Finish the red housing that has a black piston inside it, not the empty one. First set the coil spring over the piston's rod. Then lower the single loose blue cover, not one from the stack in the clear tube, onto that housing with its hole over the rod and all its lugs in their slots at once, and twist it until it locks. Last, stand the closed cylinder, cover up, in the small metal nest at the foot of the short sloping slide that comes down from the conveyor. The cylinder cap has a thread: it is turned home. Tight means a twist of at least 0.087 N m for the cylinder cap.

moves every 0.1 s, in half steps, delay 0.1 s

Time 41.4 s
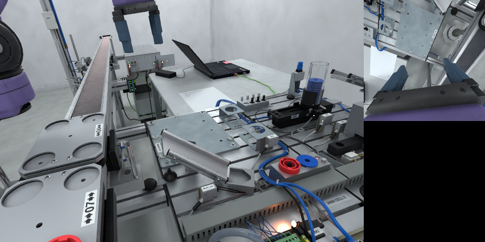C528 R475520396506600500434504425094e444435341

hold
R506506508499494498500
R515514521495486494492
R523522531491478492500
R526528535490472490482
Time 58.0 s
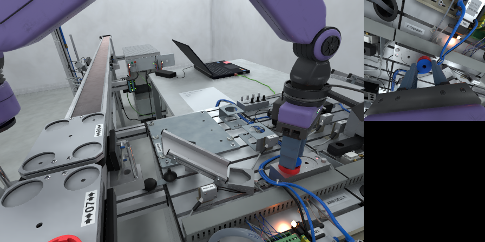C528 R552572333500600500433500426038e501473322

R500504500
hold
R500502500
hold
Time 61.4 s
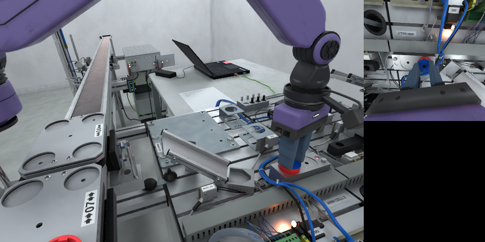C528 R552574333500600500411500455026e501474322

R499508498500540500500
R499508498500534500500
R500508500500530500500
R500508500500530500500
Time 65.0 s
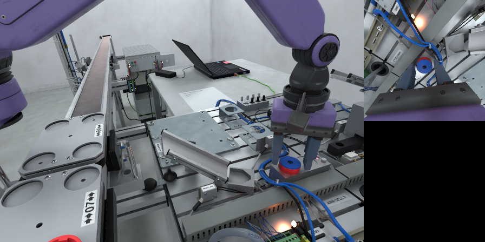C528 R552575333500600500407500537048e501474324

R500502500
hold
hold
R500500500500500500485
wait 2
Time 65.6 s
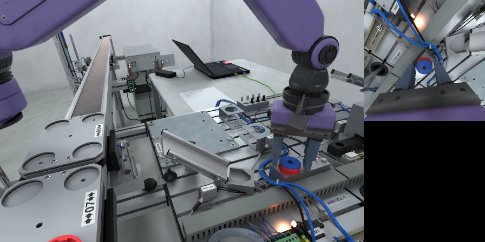C528 R552575333500600500407500537048e502474324

hold
hold
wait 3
R500488500500500500490
R498476501
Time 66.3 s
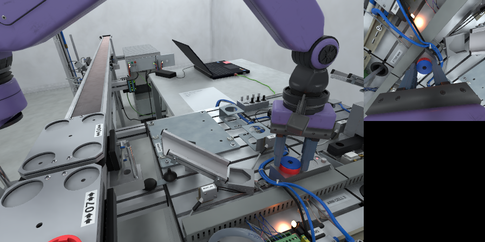C528 R552575333500600500407500537039e502474324

R491470502
R478468501
R450478502500494500500
R422490505500490500500
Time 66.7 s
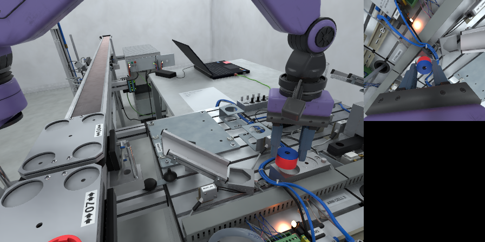C528 R548569333500600500407500536039e499469324

R410502507498490501500
R413512507500490503500
R436532505501492502500
R464548502
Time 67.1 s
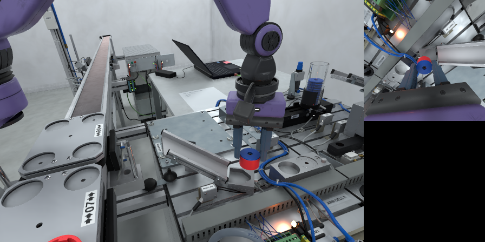C528 R529570335500600500404500529039e491459325

R484544502
R496530501
R500522500
R502516499
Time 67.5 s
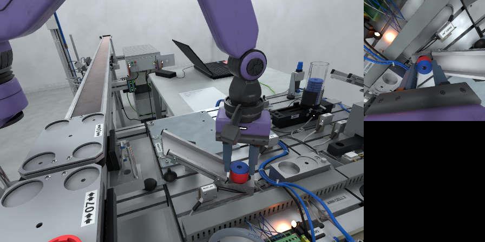C528 R526579335500600500404500528039e494463327

R502508499
hold
hold
R500500500500500500515
R500500500500500500511
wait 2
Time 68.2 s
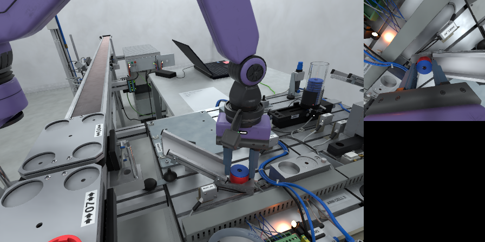C528 R526580335500600500404500528039e495464327

hold
hold
hold
hold
R498480501
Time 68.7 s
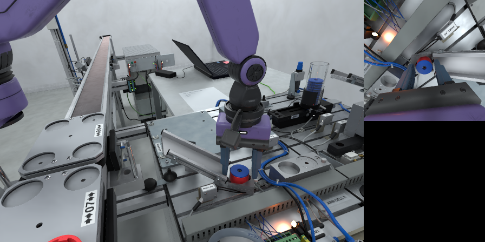C528 R526580335500600500404500528050e495464327

R496458501500500500511
R488440497
R481432494498500501517
R476438495
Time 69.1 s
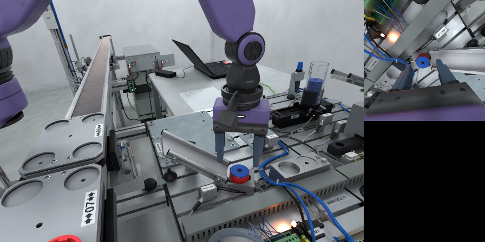C528 R524570335500600500404500528067e490458326

R475450496500500500503
R479466495
R486480495
R493490498
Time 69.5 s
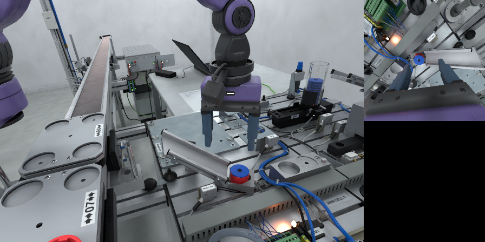C528 R520561334500600500404500528070e482449324

hold
hold
hold
R500500500
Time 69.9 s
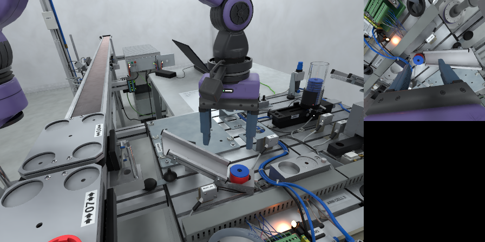C528 R519559333500600500404500528070e480448324

hold
hold
hold
hold
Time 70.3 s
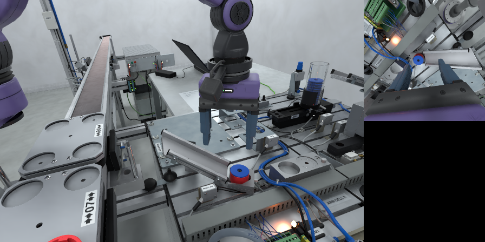C528 R519559333500600500404500528070e480448324

hold
hold
hold
hold
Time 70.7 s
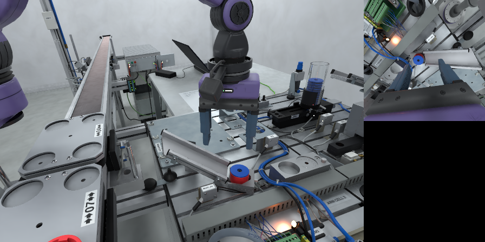C528 R519559333500600500404500528070e480448324

done
